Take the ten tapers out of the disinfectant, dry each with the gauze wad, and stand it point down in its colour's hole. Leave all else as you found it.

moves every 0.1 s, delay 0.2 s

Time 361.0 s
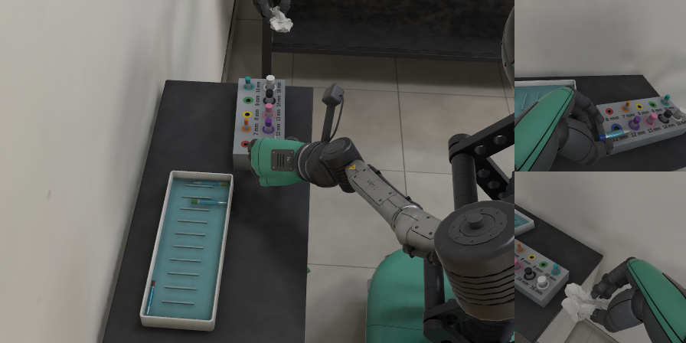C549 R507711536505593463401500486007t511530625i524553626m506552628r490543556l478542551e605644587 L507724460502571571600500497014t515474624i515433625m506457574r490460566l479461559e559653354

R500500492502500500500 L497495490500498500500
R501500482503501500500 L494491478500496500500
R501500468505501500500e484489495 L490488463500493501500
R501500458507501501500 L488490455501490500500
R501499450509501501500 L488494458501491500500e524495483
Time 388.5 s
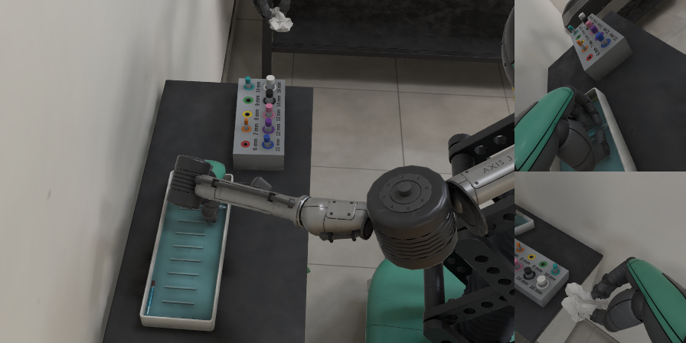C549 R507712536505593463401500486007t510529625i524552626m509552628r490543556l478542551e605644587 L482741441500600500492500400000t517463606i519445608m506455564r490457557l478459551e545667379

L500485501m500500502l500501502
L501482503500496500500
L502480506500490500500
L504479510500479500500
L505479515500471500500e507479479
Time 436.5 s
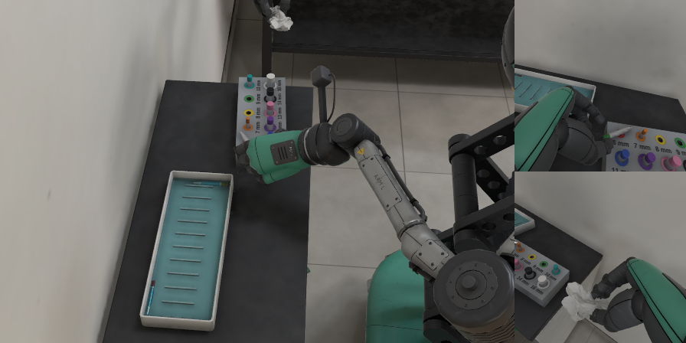C549 R507712537505593463401499484008t511529626i524553626m509551628r490543556l478542551e605645587 L499724461475571566594500535014t515473624i515433625m506456574r490460566l478461560e566681359

Rt505520494 L500502501502497495500
L500504502505494487500
L500506503508492481500
L500507503510491478500
L500508502508493483500
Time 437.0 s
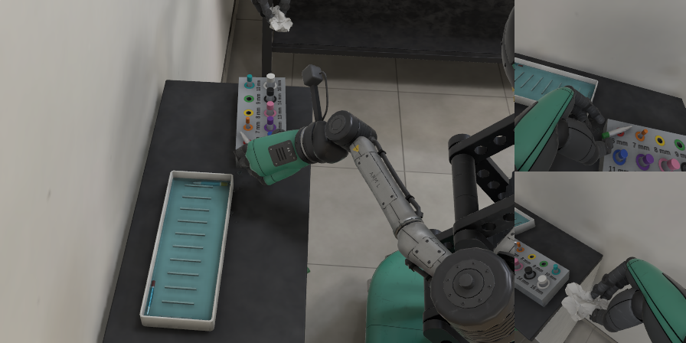C549 R507712537505593463401500484008t511530625i524553626m505551628r490543556l478542551e605644587 L499725462480570568591487540014t515473624i515433625m506456574r490460566l479461560e565681360

L500506500504497491500
L501505500
L501504500
L500503500
hold
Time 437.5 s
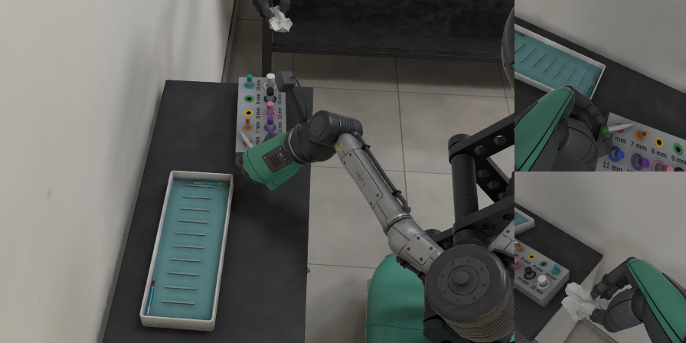C549 R507712537505593463401500484007t511530625i524553626m505551628r490543556l478542551e605644587 L500728463488567573583466545014t515473624i515433625m506456574r490460566l479461560e563682362

L500500500
hold
Lt500499500i500501500
Lt500495500i500505500
Li500505500
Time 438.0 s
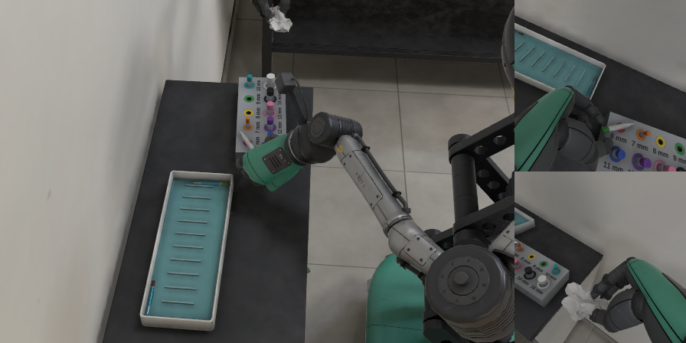C549 R507712537505593463401500484007t511530625i524553626m505551628r490543556l478542551e605644587 L500729463488567573583466545013t515473624i515433625m506456574r490460566l479461560e564682362

Lt500496500i500506500
Lt500496500i500506500
Lt500496500i501506500
Lt500496500i501506500
Lt500496500i501506500
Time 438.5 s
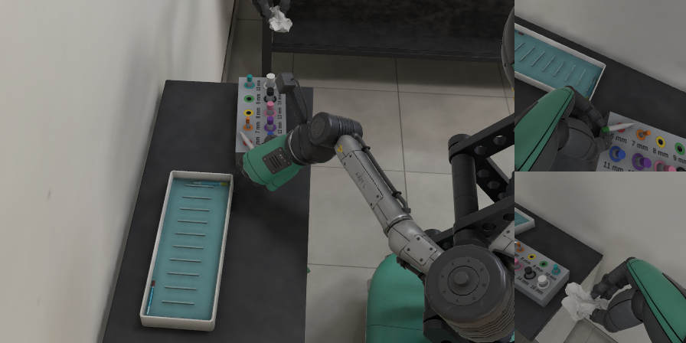C549 R507712537505593463401500484007t511530625i524553626m505551628r490543556l478542551e605644587 L500729463488567573583466545003t515467624i516441626m506456574r490460566l478461560e564682362

Lt500497500i501504500
Lt500495498i501506497m500500499
Lt501489496i502511495m500500497r500500498l501499498
Lt501485494i502514493r500500497
Li502513495m500500497r500500497l501500497
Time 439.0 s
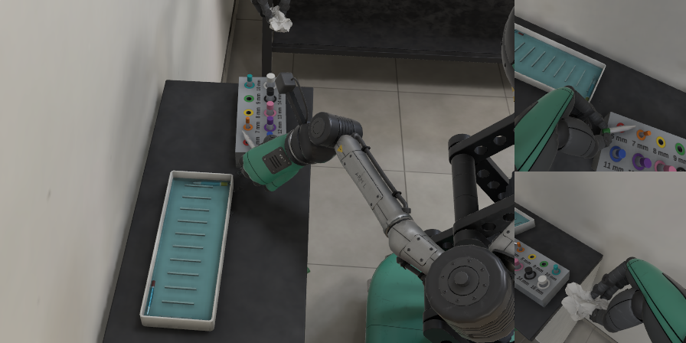C549 R507712537505593463401500484007t511530625i524553626m505551628r490543556l478542551e605644587 L500729463488567573583466545000t515465625i517445626m506456574r490460566l479461560e564682362

Lt501486495m500500497r500500497l501500497
Lm500500497r500500497
Lt501487496i502514495m500500497r500500497l500500498
Lm500500497r500500497l500500498
hold
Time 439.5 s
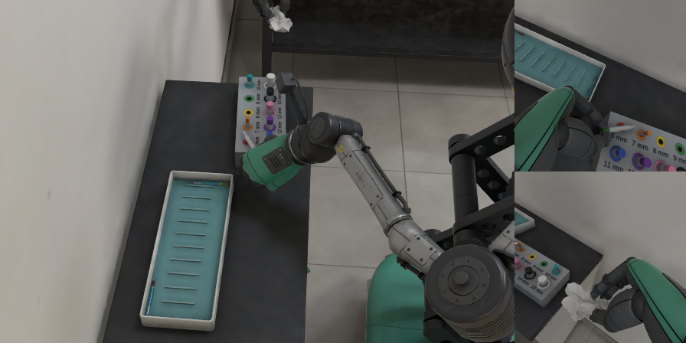C549 R507712537505593463401500484008t511530625i524553626m505551628r490543556l478542551e605644587 L500729463488567573583466545000t516464624i517445625m506456569r490460561l479460555e564682362

Lm500500497r500499498l500499498
hold
Lm500500497r500499498l500499498
hold
L500499500
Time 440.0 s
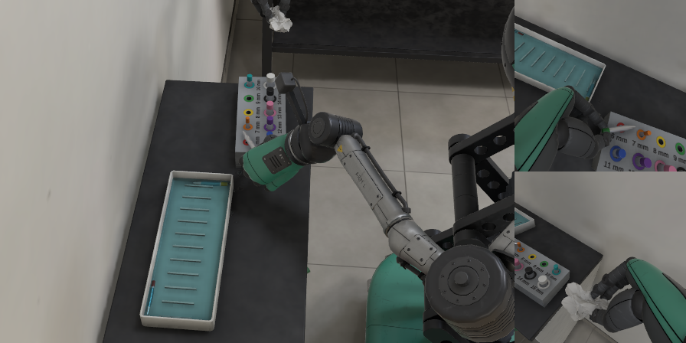C549 R507712537505593463401500484008t511530625i524553626m505551628r490543556l478542551e605644587 L500729463488567573583466545000t516464624i516445626m506456565r490460558l479460552e564682362

L500498500m500499499r499498499l500499499
L500495500
L500491500e498494498
L500487500t501491497i502510496r500499500e497492498
L500483500498502500500t500495499i501506498m500500501
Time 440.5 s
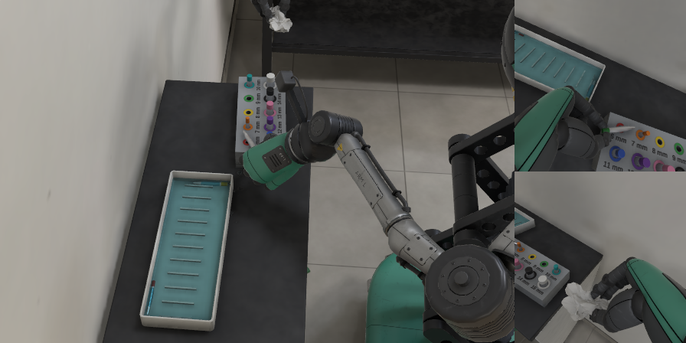C549 R507712537506593463401500484008t511530625i524553626m505551628r490543556l478542551e605644587 L500727463488567573583466545000t515464624i516445626m506455563r490458556l478458551e563682362

L500481502492508499500r500500501l501500501
L499481504485516497500m500501502
L498482506479523497500t501492498i501507498r500500501
L498483508475527499500i501508497
L499483509472529501500t501491497m500500499
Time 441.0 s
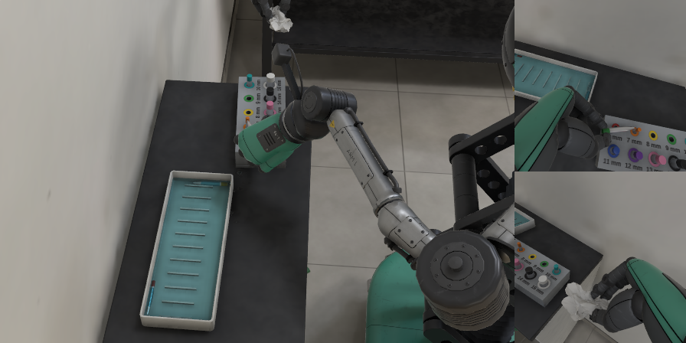C549 R507712537505593463401500484008t511530625i524553626m505551628r490543556l478542551e605644587 L500719463500577564588470536000t515465624i516445626m506455564r490458557l479458552e559676363

L500484510472530503500r500500499e474477528
L501485510472530505500i501509497l500500499
L502486509473530507500
L502488508474529510500i502510497m500499499
L503491507475528512500
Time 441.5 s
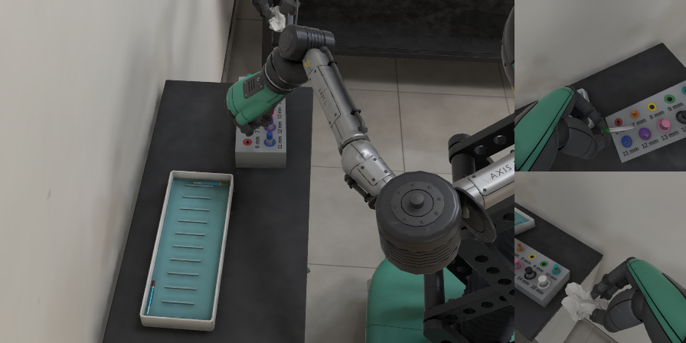C549 R507712537506593463401500484008t511530625i524553626m505551628r490543556l478542551e605644587 L500712466516598514599484498000t515464624i516445626m506456564r490457556l478458551e546665375

L504493507477527514500t501491497i502510496
L504495507479527515500e493484513
L505496506480527517500
L505496505482527519500
L505496505485527520500
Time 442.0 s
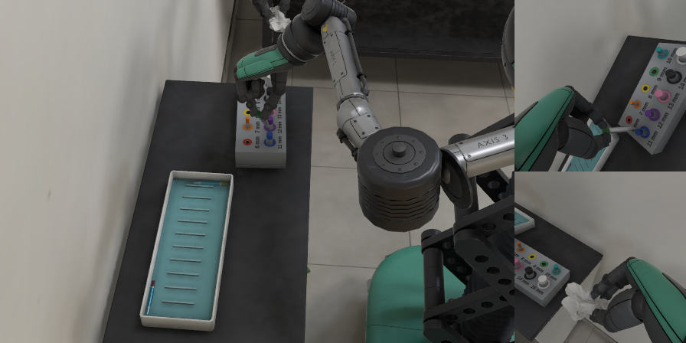C549 R507712537506593463401500484008t511530625i524553626m505551628r490543556l478542551e605644587 L500708468488595470589497454000t515464624i517445625m506454563r490458556l478458551e541657385

L505497505487526521500
L505498510490526519500e501492494
L504499519494527514500
L501499530498528508500
L499501538500528503500t502489496i501511496
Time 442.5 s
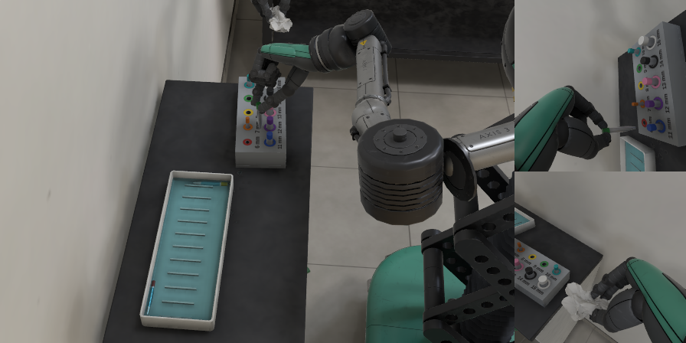C549 R507712537505593463401500484008t511530625i524553626m505551628r490543556l478542551e605644587 L501706472441574466557508418000t515464624i517445625m506454563r490458556l478458551e540653384

L498501542501527501500t502487496i501512495e497495509
L499501542501527500500t502486496i502514495
L499503536501523500500
L499507527501518499500
L499510516501511499500
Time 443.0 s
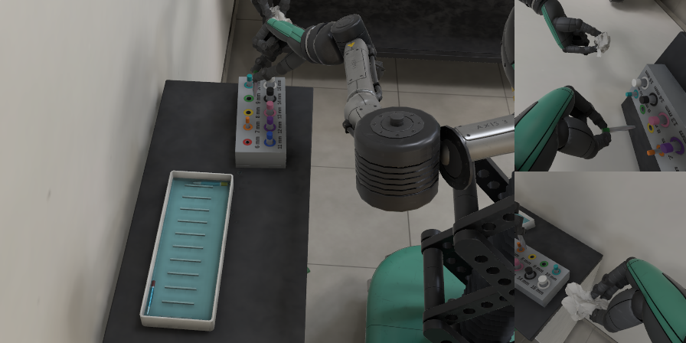C549 R507712537505593463401500484008t511530625i524553626m505551628r490543556l478542551e605644587 L501707492428570497511508401000t515464624i516445626m506455563r490458556l478458551e539650387

L499513507
L500513501t502489496i502512495
L500510500t501493498i501508497
L500505500t501495498i501506498m500501501l500500501
Lt501494498r500500501
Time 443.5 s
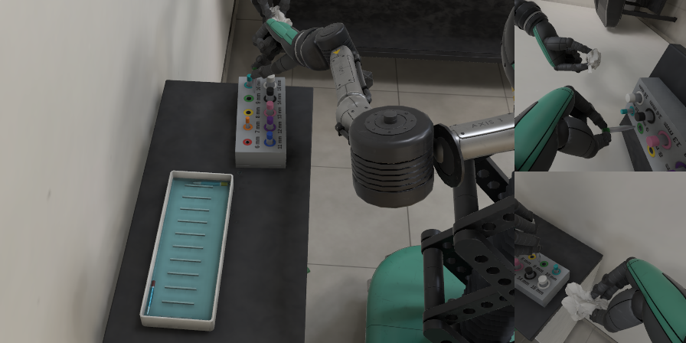C549 R507712537505593463401500484008t511530625i524553626m505551628r490543556l478542551e605644587 L500712499429570507498508400000t515464624i516445626m506455563r490458556l478458551e539653390

Lm500501502
Ll501501501
hold
hold
hold
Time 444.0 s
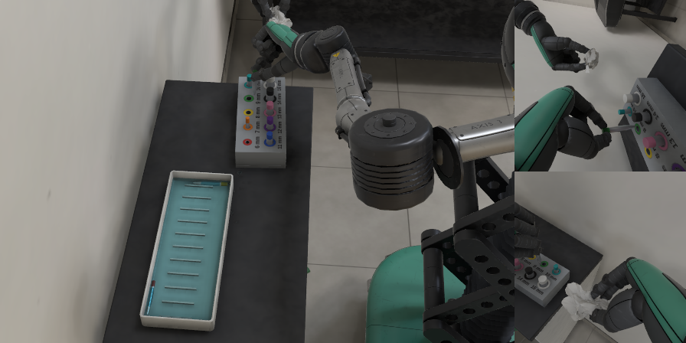C549 R507712537505593463401500484008t511530625i524553626m505551628r490543556l478542551e605644587 L500713499429570507498509400000t516464624i516445626m506456565r490458557l478459552e539654390

L500499499
hold
hold
hold
L499500500499500499500
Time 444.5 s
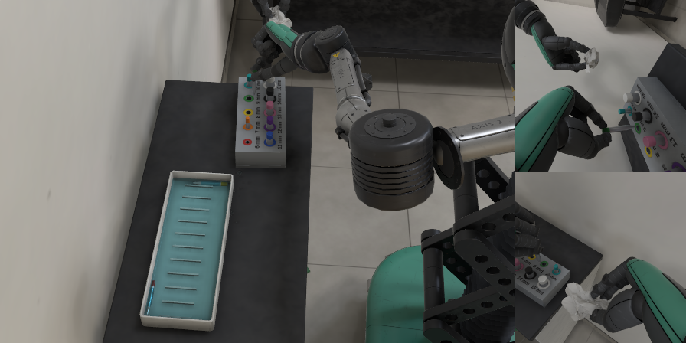C549 R507712537505593463401500484008t511530625i524553626m505551628r490543556l478542551e605644587 L500713498429570507498509400000t516464624i516445626m506456565r490458557l479459552e539654390

L498501500498500497500
L496502500498501496500
L496502501498501496500
L496502502498501497500
L496502502
